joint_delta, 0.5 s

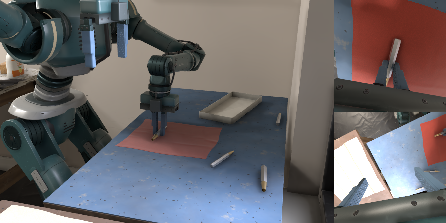R joints 148 63 -126 104 -63 101 -144, 392 -344 312, 1 0 -100, 1 100 0, 110. L joints 64 16 -83 108 66 -95 7, 345 -6 14, -1 -2 -100, 99 13 -1, 14. Torso joints 313. Base. Camera 878 -1055 475, -41 85 -32, 90 44 1

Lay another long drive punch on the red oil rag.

R318359529476473331914442 L520499522513530475508546 B500500500
